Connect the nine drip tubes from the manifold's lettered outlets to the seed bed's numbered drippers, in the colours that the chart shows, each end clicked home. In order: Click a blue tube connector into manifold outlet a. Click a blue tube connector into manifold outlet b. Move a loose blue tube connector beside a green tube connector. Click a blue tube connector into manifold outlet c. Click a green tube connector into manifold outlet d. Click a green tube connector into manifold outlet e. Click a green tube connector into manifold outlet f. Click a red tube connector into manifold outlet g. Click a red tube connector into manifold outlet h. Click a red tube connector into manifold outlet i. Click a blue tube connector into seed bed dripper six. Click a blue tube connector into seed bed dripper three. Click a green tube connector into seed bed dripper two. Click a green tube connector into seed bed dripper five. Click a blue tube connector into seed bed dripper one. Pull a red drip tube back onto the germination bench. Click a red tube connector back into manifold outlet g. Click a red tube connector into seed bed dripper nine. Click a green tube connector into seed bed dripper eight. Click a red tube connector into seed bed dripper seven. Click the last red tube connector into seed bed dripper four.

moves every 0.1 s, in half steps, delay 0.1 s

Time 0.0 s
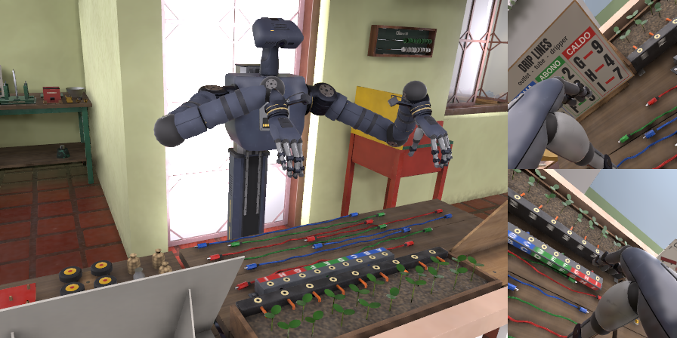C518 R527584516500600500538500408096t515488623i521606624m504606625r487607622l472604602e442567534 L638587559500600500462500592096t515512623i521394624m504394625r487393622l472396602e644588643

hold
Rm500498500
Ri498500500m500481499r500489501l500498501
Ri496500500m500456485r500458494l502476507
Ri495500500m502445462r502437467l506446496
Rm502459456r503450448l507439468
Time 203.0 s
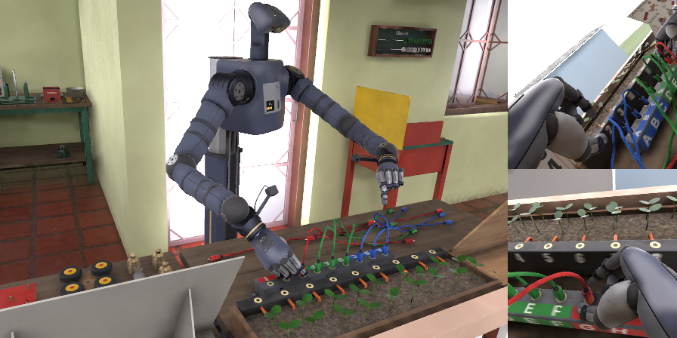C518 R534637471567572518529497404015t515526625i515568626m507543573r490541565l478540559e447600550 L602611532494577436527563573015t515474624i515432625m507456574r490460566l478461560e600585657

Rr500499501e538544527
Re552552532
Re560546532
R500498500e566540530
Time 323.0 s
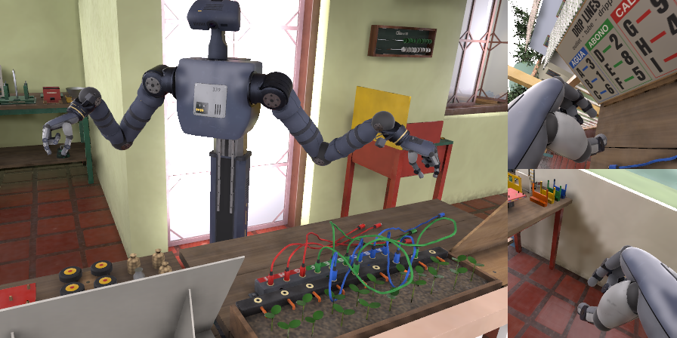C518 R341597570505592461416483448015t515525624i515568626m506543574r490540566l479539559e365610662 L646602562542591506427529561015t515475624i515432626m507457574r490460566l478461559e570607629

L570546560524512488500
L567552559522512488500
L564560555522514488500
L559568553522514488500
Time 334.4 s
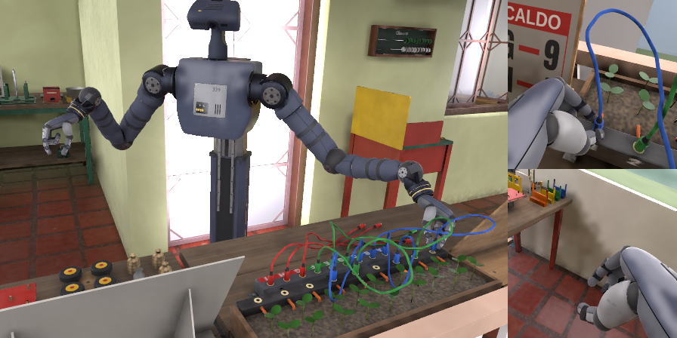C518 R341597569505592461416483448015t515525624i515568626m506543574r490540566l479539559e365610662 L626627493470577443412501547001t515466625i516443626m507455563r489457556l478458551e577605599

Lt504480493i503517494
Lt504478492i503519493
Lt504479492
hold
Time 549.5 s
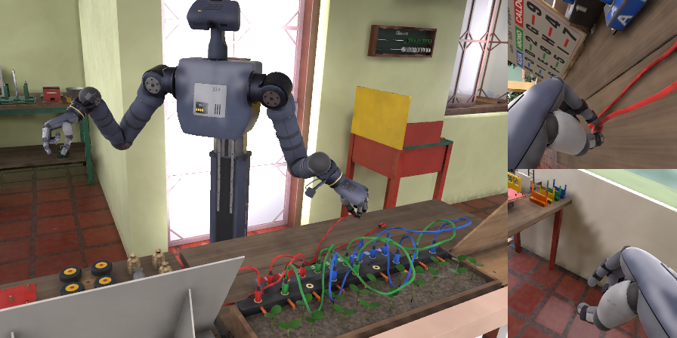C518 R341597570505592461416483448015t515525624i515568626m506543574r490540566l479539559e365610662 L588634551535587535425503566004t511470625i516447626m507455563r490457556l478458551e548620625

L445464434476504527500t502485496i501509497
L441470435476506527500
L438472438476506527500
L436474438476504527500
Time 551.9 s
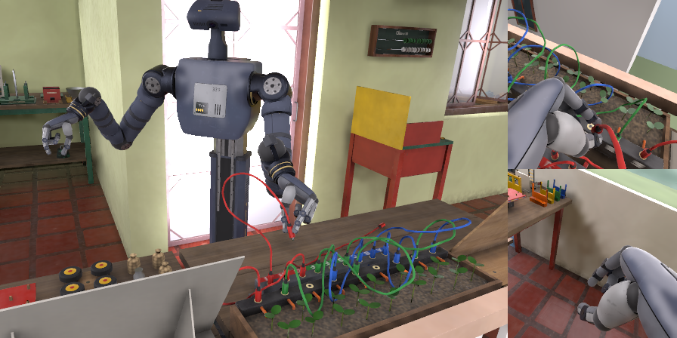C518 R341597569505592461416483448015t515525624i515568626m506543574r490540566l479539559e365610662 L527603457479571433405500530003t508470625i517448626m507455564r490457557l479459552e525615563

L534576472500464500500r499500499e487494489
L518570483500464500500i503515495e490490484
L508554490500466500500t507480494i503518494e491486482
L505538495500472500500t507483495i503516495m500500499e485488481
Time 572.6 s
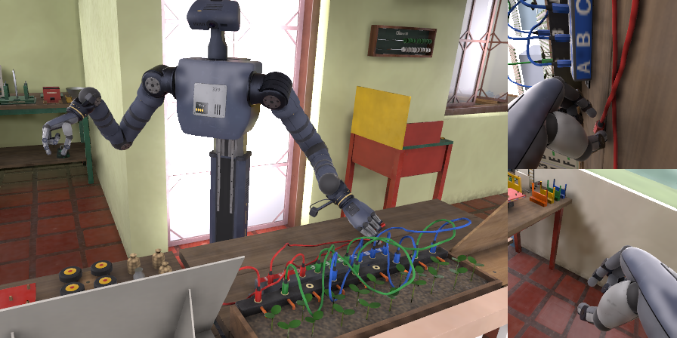C518 R341597570505592461416483448015t515525624i515568626m506543574r490540566l479539559e365610662 L600646534573568497497507600012t518471624i515432625m506456574r490460566l479461560e565607638

Lt501504501
hold
Lt500505501
hold
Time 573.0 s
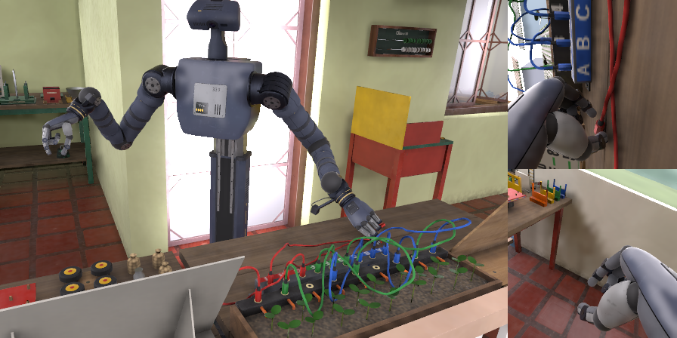C518 R341597570505592461416483448015t515525624i515568626m506543574r490540566l479539559e365610662 L600646534573568492503508600014t517473624i515432625m506456574r490460566l479461560e568603641

L502506501t500504501
L501510504t500504501
L501514504
L503516503
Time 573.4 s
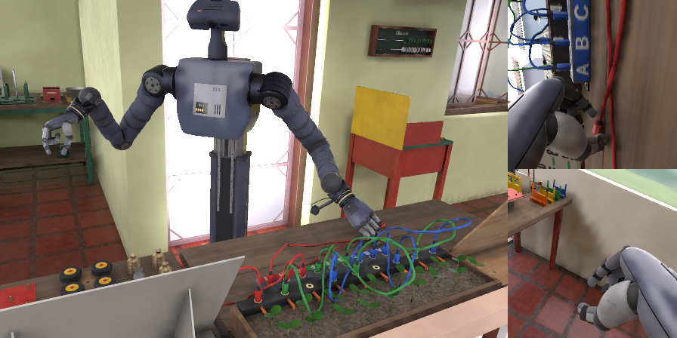C518 R341597570505592461416483448015t515525624i515568626m506543574r490540566l479539559e365610662 L600647534573568492503508600015t514474624i515432625m506456574r490460566l479461560e567604641

L503516503t503498500i500503500
L505514503t503495500i500505500
hold
Lt505495500i501506500
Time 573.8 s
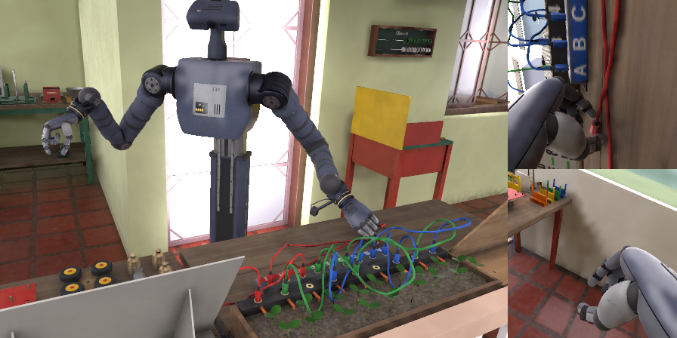C518 R341597570505592461416483448015t515525624i515568626m506543574r490540566l479539559e365610662 L599648535573568492503508600012t510472624i515433626m506456574r490460566l479461560e566604641

Lt505495500i501507500
Lt505494500i501507499
Li501509499
Lt504495500i501509499
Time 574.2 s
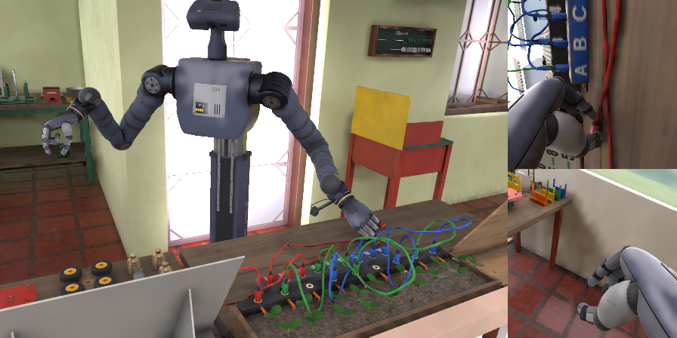C518 R341597570505592461416483448015t515525624i515568626m506543574r490540566l479539559e365610662 L600648534573568492503508600007t511468624i515435626m506456574r490460566l479461560e566604641

Lt504494500i501509499
Li502510499
Lt504494500i502511499
Lt503498500
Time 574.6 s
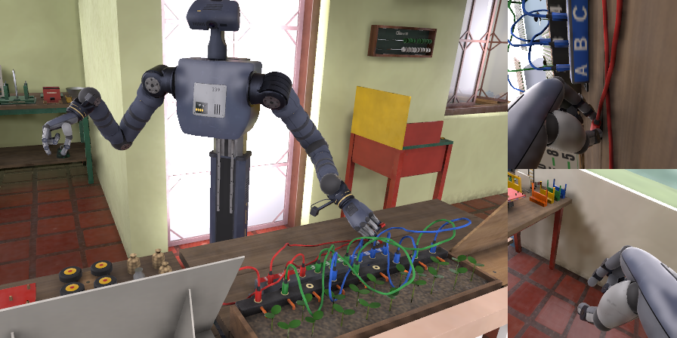C518 R341597570505592461416483448015t515525624i515568626m506543574r490540566l479539559e365610662 L600648534573568491504509600002t512464625i515438627m506456574r490460566l479461560e566604641

L505514503t504494498i502512496l500500499
Lt505489496i503516494m500500497r500500497l501500497
Lt505485495i504519493
Li503519493m500500497r500500497l501499497
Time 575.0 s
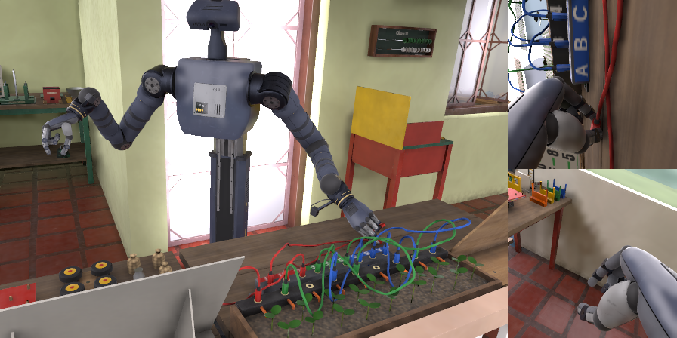C518 R341597570505592461416483448015t515525624i515568626m506543574r490540566l479539559e365610662 L600648534573568491504509600000t512463624i515439627m506456572r490460564l479461558e566604641

Lt503487496m500500497r500500497l501500497
Lm500500497r500500497l500500498
Lm500500497r500500497l500500498
hold
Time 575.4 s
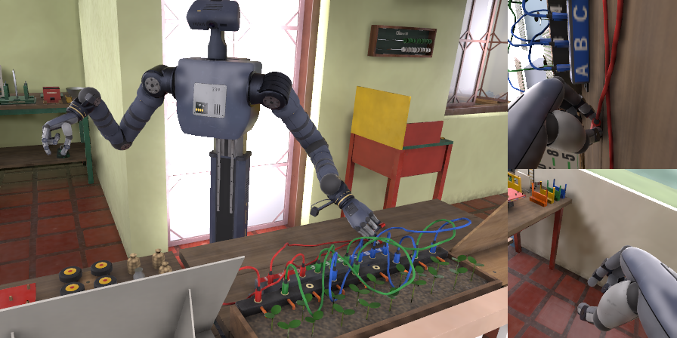C518 R341597570505592461416483448015t515525624i515568626m506543574r490540566l479539559e365610662 L600648534573568491504509600000t512463624i515439627m506456569r490460560l479461554e566604641

L503512505m500500497r500499497l500499498
L503508505
L503506505
L503502503m500500497r499499498l500499499
hold
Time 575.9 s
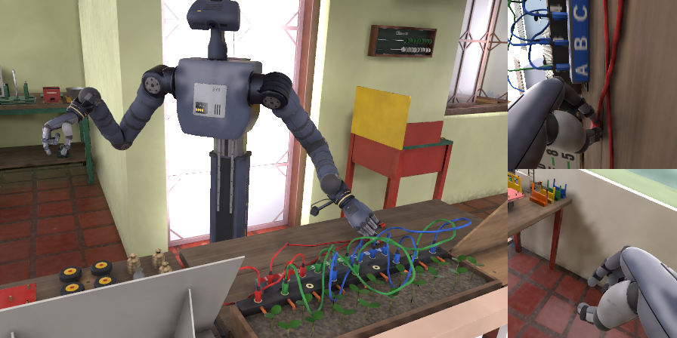C518 R341597570505592461416483448015t515525624i515568626m506543574r490540566l479539559e365610662 L600648534573568492503509600000t512463624i515439627m506456566r490459558l479460553e566604641

hold
Lm500499499r500498499l500499499
hold
L502502501
L502490499502496499500t503485495i504520493
L502472499500494500500e515490494
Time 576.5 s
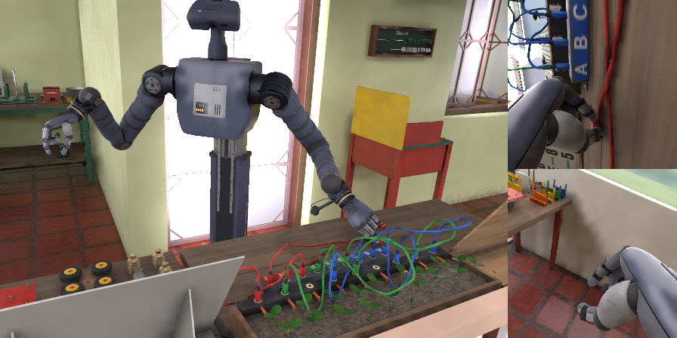C518 R341597569505592461416483448015t515525624i515568626m506543574r490540566l479539559e365610662 L600647535573568492503508600001t513463624i515440627m506455563r490457556l478458551e567604641

L500448494501490502500t502489496i502515495e522488488
L501428489501486502500t502493498i500511497
L504412484501482504500t502492498m500501501r500500501l501500501
L505406478499478504500i501510497l501501501
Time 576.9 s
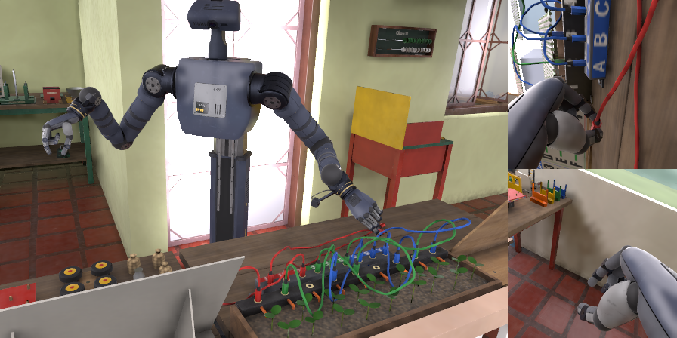C518 R341597570505592461416483448015t515525624i515568626m506543574r490540566l479539559e365610662 L600637534572569498495508600002t513464624i516441627m506455563r490457556l478458551e570602639

L506404469500476506500t502489497i501511496
L509402463498476509500t502487496i501513496e538498407
L513404455497476511500t503485495i502514495m500500499
L515410448498474515500t502490497i501509497r500500499l500499499
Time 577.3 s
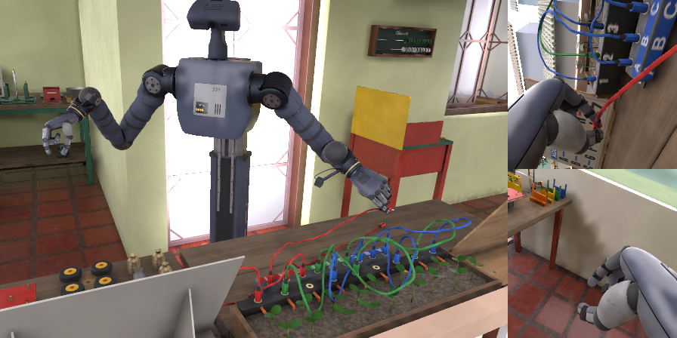C518 R341597570505592461416483448015t515525624i515568626m506543574r490540566l479539559e365610662 L602616528568573509478508597002t513465625i516442626m506456564r490457557l479459552e577603623

L514420444496474518500m500499500
L512432443492474519500m500500501r500500501l500500501
L507448447490472517500
L502460452490472517500
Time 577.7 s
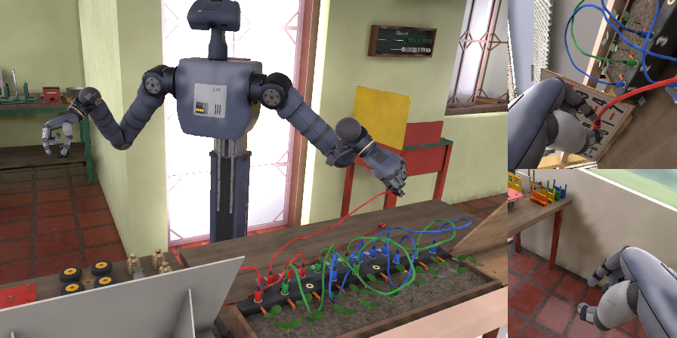C518 R341597569505592461416483448015t515525624i515568626m506543574r490540566l479539559e365610662 L604599516555581519459507591002t513465625i516441626m506455564r490457556l478458551e583598598

L495470458488474518500
L489478459486476518500e495480443
L485482460484476519500
L481484460482476519500
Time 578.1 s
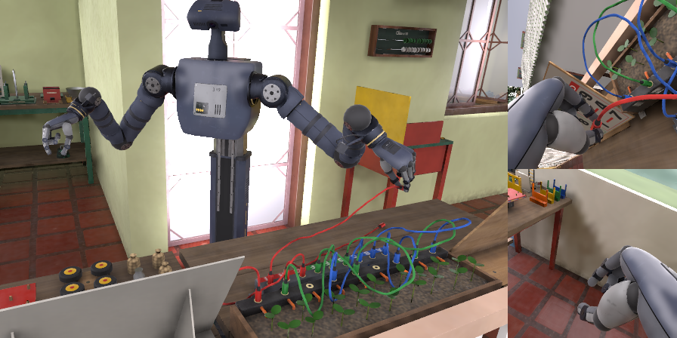C518 R341597569505592461416483448015t515525624i515568626m506543574r490540566l479539559e365610662 L603592506539590521440508580002t513465625i515441626m506455564r490457558l478459553e583593582

L477484461482476519500
L475486461482478517500
L471490460479478516500
L466494459479476516500
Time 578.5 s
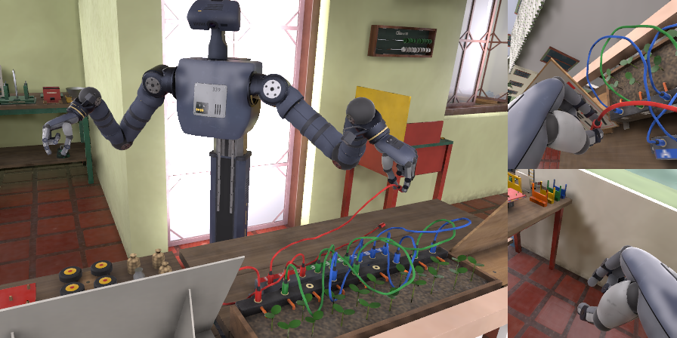C518 R341597569505592461416483448015t515525624i515568626m506543574r490540566l479539559e365610662 L597589497523596514426508566002t513465625i515441626m506455564r490457558l478459553e578591571

L460494457479478516500
L450498453477478514500
L439502448476478512500
L430506446476480512500
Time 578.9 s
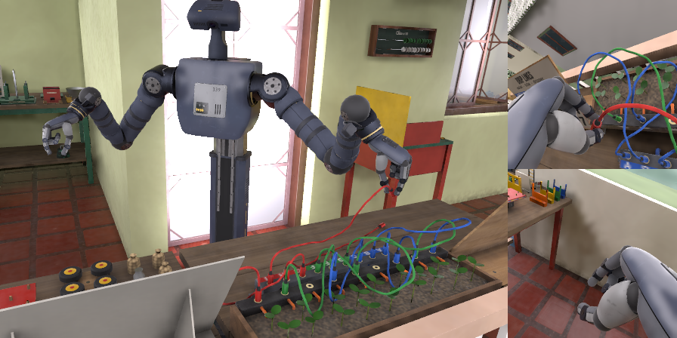C518 R341597569505592461416483448015t515525624i515568626m506543574r490540566l479539559e365610662 L588588487509600501414508551002t513465625i515441626m506455564r490457558l478459553e570593561

L424508446478482510500t502489497i502511497m500500501r500501500
L419510445480482509500t502490497i502510497
L417514445481482507500
L418516447483480507500i501511497e437502467
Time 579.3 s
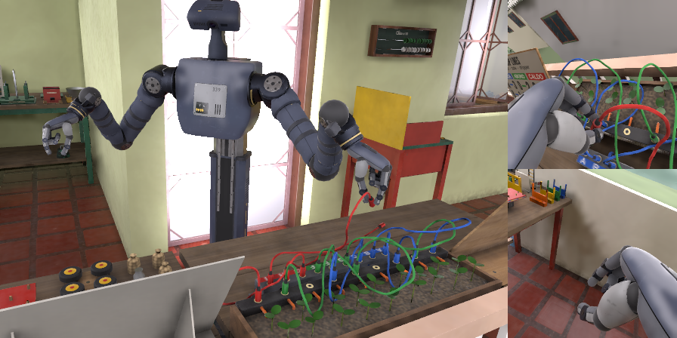C518 R341597569505592461416483448015t515525624i515568626m506543574r490540566l479539559e365610662 L571589474502599485407507536001t513465625i516441627m506456565r490458558l478459553e556595552

L420522449487480506500t501490497i501510497
L420526449489480507500t502489497i502511497
L423536452487480507500t502487496i502513496m500500499r500499499l500500499
L430542454483478507500t502490497i501510497
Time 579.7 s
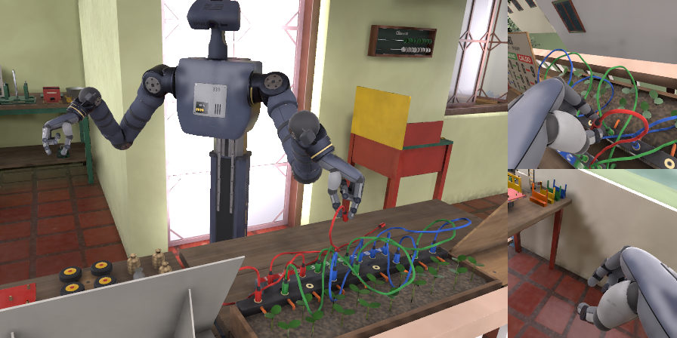C518 R341597569505592461416483448015t515525624i515568626m506543574r490540566l479539559e365610662 L553594462500597475402506520001t512464624i516441627m506455565r490458558l478459553e541595544

L447544464479476506500
L464540474475476507500l501500500
L476544481472478505500m500500501r500500501l501500501
L481546484470480504500
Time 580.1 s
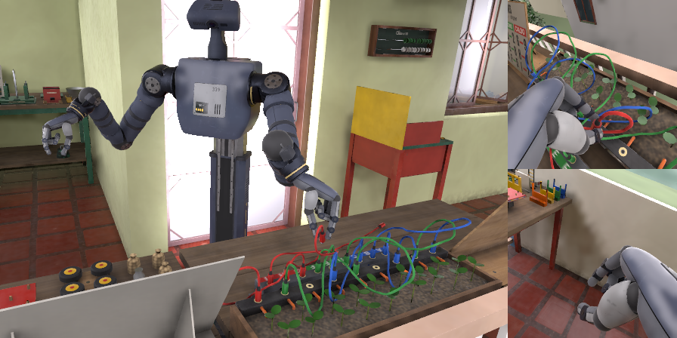C518 R341597569505592461416483448015t515525624i515568626m506543574r490540566l479539559e365610662 L541603454502592461400503502001t512464624i515441627m506455564r490457557l478459552e529597543

L482554488469484502500
L485558491469490500500e497536534
L490556494470496498500
L495550497475498498500
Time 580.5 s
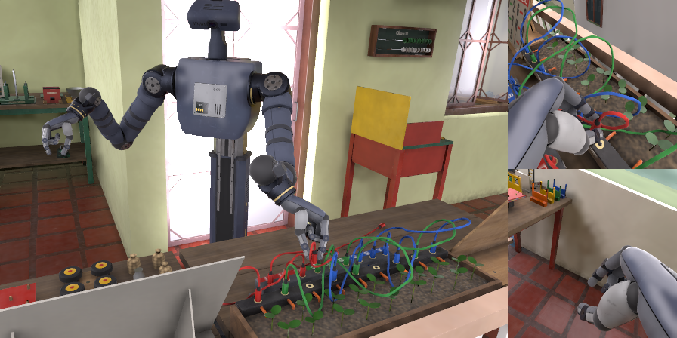C518 R341597569505592461416483448015t515525624i515568626m506543574r490540566l479539559e365610662 L537614450506581442401500490001t512464624i515441627m506455565r490457558l479459553e525604549

L496540499483500498500
L498528501487500499500
L500516500
L500506500498500499500
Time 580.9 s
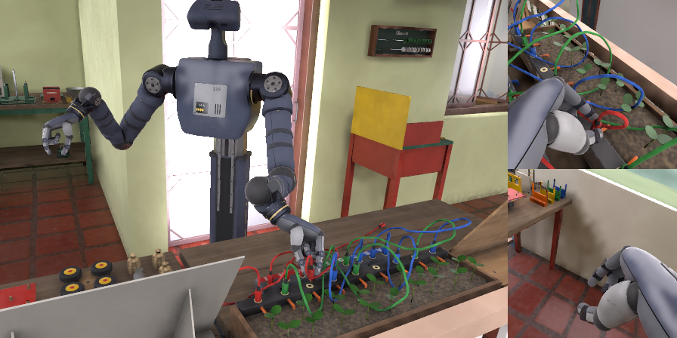C518 R341597569505592461416483448015t515525624i515568626m506543574r490540566l479539559e365610662 L536623449507571430401500489001t512464624i515441627m506455565r490457558l479459553e526610555

Lt504492498i502511497
hold
hold
hold
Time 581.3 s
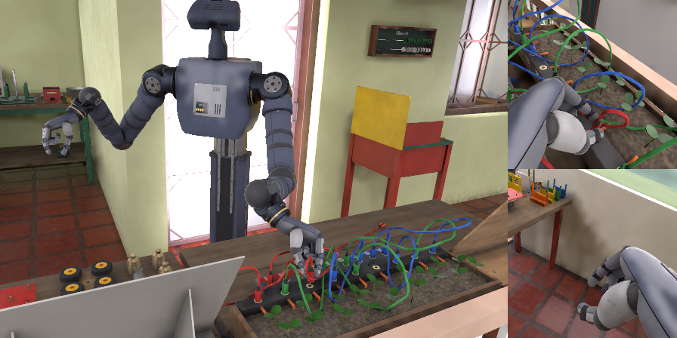C518 R341597569505592461416483448015t515525624i515568626m506543574r490540566l479539559e365610662 L536624449508570430401500489002t514465625i516441627m506455565r490457558l479459553e526610556

L498502501
L498506501
L498510501
L500510500
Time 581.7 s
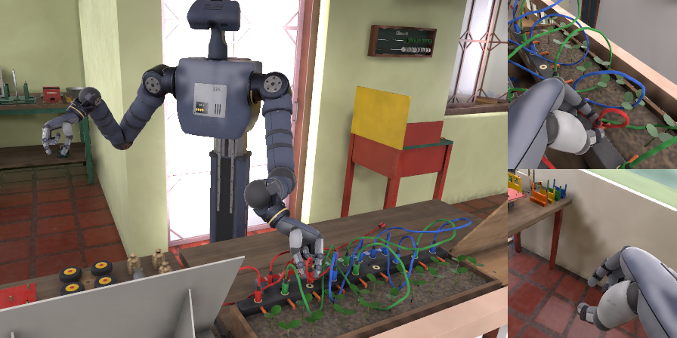C518 R341597569505592461416483448015t515525624i515568626m506543574r490540566l479539559e365610662 L536624449508571430401500489002t514465625i516441627m506455565r490457558l479459553e526610556

L500510500499500498500
Lt501490497i501512496
L500506500t501488497i502513496m500500499r499500499
Lt501487496i502514495l500500499
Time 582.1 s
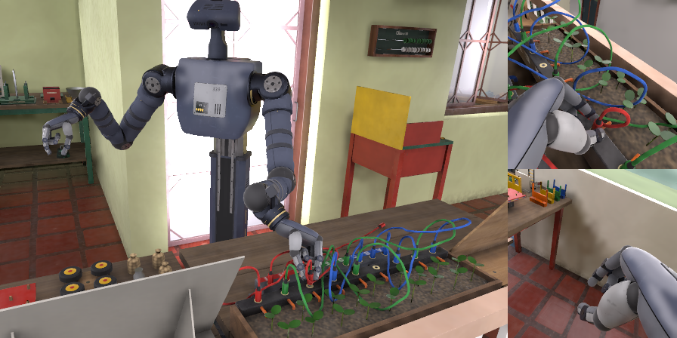C518 R341597570505592461416483448015t515525624i515568626m506543574r490540566l479539559e365610662 L536626449509570429401501489002t515465625i516441627m506455565r490457558l479459553e526611556

Lt502485495i503516494m500500498r500500498
Lt502482494i503519493
L502506499t503476491i504524490
L502508501501500498500
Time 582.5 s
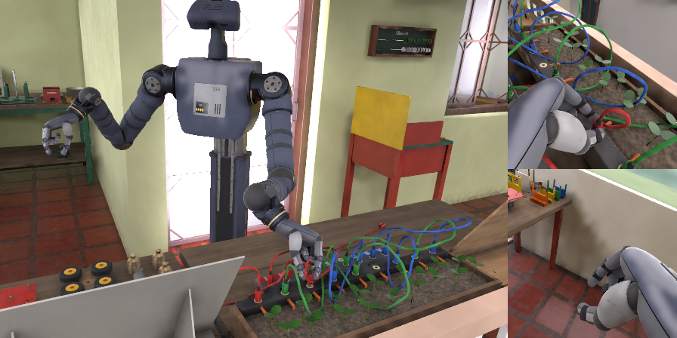C518 R341597570505592461416483448015t515525624i515568626m506543574r490540566l479539559e365610662 L536626449509570429401501489001t515465625i517442626m506455563r490457556l478459552e526611556

L502514501501500496500i504525489l500499499
L502518501503500495500t503476491
L502520501503500495500
L502522501503500495500
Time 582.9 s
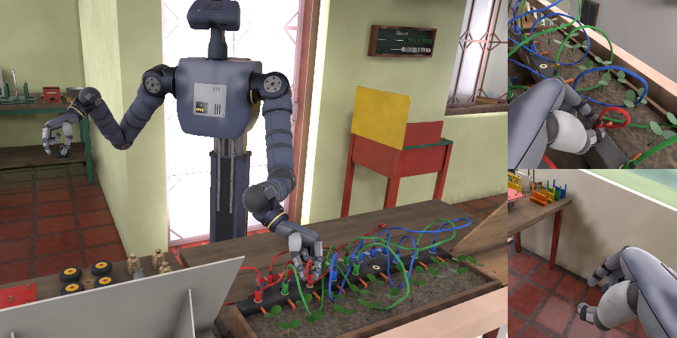C518 R341597570505592461416483448015t515525624i515568626m506543574r490540566l479539559e365610662 L536626449510570429401504489001t516465625i516443626m506455563r490457556l478458551e526611557

L502522501
hold
hold
hold
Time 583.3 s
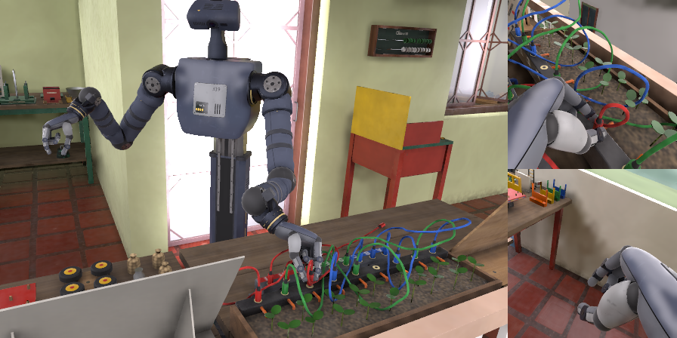C518 R341597570505592461416483448015t515525624i515568626m506543574r490540566l479539559e365610662 L536627450512569429401506489001t518465625i516443626m506455563r490457556l478458551e526611557

hold
L499520498504500499500t500475490
Lt500474490i505525489
hold
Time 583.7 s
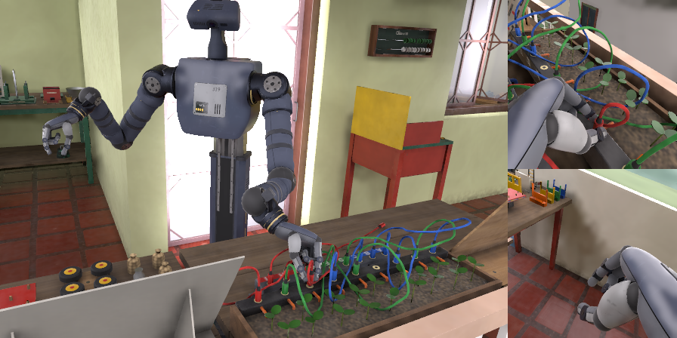C518 R341597570505592461416483448015t515525624i515568626m506543574r490540566l479539559e365610662 L536627450512569429401507489001t518465625i516443626m506455563r490457556l478458551e526611557

hold
L498520501
L496520501
hold
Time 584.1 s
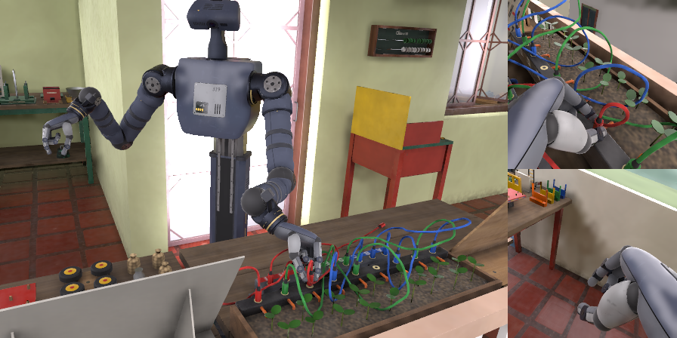C518 R341597570505592461416483448015t515525624i515568626m506543574r490540566l479539559e365610662 L536627450513569429401507489001t518465625i516442626m506455563r490457556l478458551e526611557

hold
L498524499504500499500t501471488i506529486
L498526499t501469486i506531484
L498530499503500497500i506532484
